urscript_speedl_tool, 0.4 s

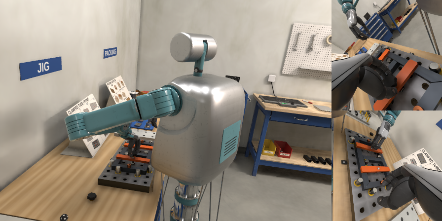R 11 565 1450, 0 100 0, -84 0 -54, 27, tips 15 26 124, 24 68 125, 6 68 125. L -110 628 1187, 4 100 1, -38 3 -92, 33, tips 15 -22 124, 24 -70 126, 6 -70 125. Base. Camera 733, 3 30 95, 100 -10 0

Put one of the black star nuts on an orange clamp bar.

speedl(in_tool([0.000, 0.000, 0.000, 0.00, 0.00, 0.00]), a=5) # right
rq_move(183) # right
set_thumb([0.000, 0.000, 0.000]) # right
set_index([0.000, 0.000, 0.000]) # right
set_middle([0.000, 0.000, 0.000]) # right
speedl(in_tool([0.000, 0.000, 0.005, 0.00, 0.00, 0.00]), a=5) # left
rq_move(206) # left
set_thumb([0.000, 0.000, 0.000]) # left
set_index([0.000, 0.000, 0.000]) # left
set_middle([0.000, 0.000, 0.000]) # left
set_base([0.000, 0.000, 0.000])
